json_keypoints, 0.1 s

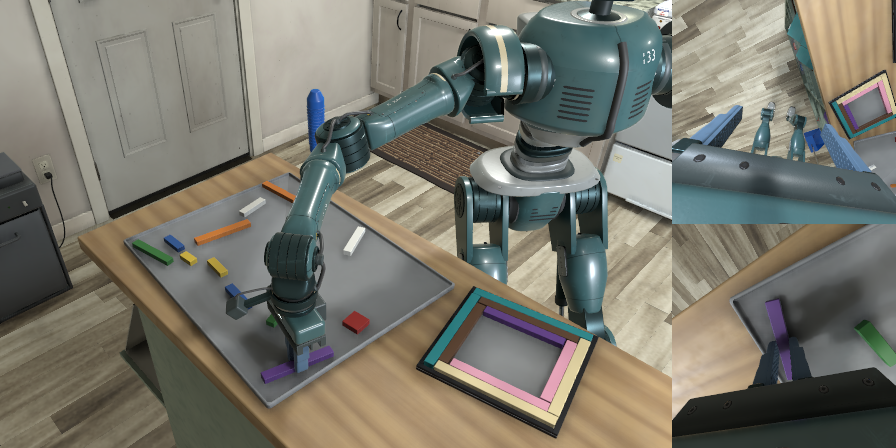R 446 -624 886, 0 0 -100, -94 -34 0, 16. L 497 79 1182, 0 0 -100, 0 -100 0, 110. Base. Camera 1068 -653 1602, -80 12 -59, 14 99 0
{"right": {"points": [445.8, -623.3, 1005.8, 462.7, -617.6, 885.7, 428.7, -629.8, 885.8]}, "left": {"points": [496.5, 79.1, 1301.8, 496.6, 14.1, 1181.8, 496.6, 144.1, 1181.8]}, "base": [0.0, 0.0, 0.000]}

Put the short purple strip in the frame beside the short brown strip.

{"right": {"points": [445.8, -615.9, 1023.9, 459.4, -611.5, 903.9, 431.2, -621.9, 904.0]}, "left": {"points": [496.5, 79.1, 1301.9, 496.6, 14.1, 1181.9, 496.6, 144.1, 1181.9]}}
